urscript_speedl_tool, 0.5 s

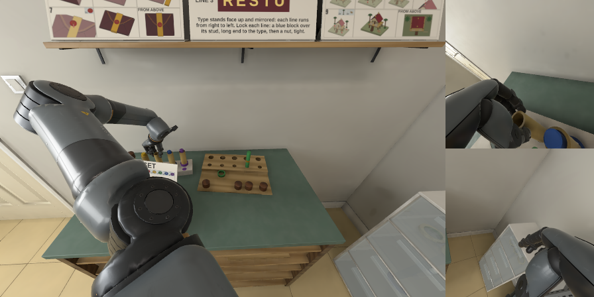R 515 204 55, 0 100 0, 79 0 61, 96, tips 17 -13 122, 29 106 123, 6 107 125, -18 107 121. L -352 507 619, 1 100 1, 88 0 -47, 24, tips 17 -28 123, 25 -68 125, 6 -69 124, -14 -43 57. Base. Head 52 37. Camera 635, 0 60 80, 100 0 0

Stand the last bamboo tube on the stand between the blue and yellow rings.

speedl(in_tool([0.000, 0.000, 0.000, 0.00, 0.00, 0.00]), a=5) # right
rq_move(0) # right
set_thumb([0.000, 0.000, 0.000]) # right
set_index([0.000, 0.000, 0.000]) # right
set_middle([0.000, 0.000, 0.000]) # right
set_ring([0.000, 0.000, 0.000]) # right
speedl(in_tool([0.000, 0.000, 0.001, 0.00, 0.00, 0.00]), a=5) # left
rq_move(166) # left
set_thumb([-0.001, 0.030, 0.006]) # left
set_index([0.001, -0.022, 0.003]) # left
set_middle([0.000, -0.022, 0.003]) # left
set_ring([0.000, 0.001, 0.004]) # left
set_base([0.000, 0.000, 0.000])
set_head([0.00, 0.00])
